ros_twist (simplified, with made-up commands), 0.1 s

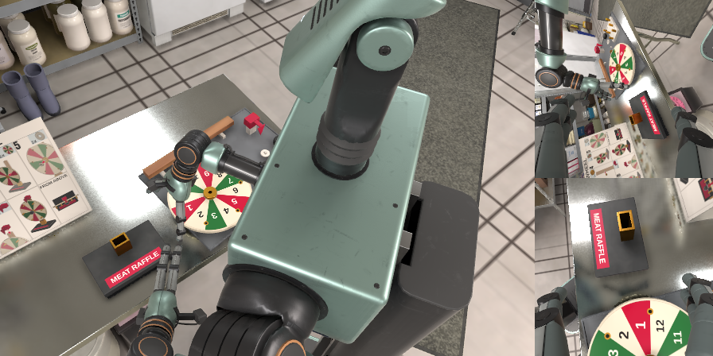R 442 -145 114, 25 32 -91, 79 -61 0, 126, tips 0 -85 140, 12 84 141, -12 84 141. L 301 60 246, 27 -78 -57, -19 54 -82, 126, tips 0 75 145, 12 -74 147, -12 -74 147. Base. Camera 56 343 1127, 14 -56 -81, -93 -35 8

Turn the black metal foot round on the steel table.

right_twist: {linear: {x: 0.000, y: 0.000, z: 0.000}, angular: {x: 0.00, y: 0.00, z: 0.00}}
right_gripper: {position: 0.126}
right_thumb: {thumb_x: 0.000, thumb_y: 0.000, thumb_z: 0.000}
right_index: {index_x: 0.000, index_y: 0.000, index_z: 0.000}
right_middle: {middle_x: 0.000, middle_y: 0.000, middle_z: 0.000}
left_twist: {linear: {x: 0.000, y: 0.000, z: 0.000}, angular: {x: 0.00, y: 0.00, z: 0.00}}
left_gripper: {position: 0.126}
left_thumb: {thumb_x: 0.000, thumb_y: 0.000, thumb_z: 0.000}
left_index: {index_x: 0.000, index_y: 0.000, index_z: 0.000}
left_middle: {middle_x: 0.000, middle_y: 0.000, middle_z: 0.000}
cmd_vel: {linear: {x: 0.138, y: 0.101}, angular: {z: 0.29}}
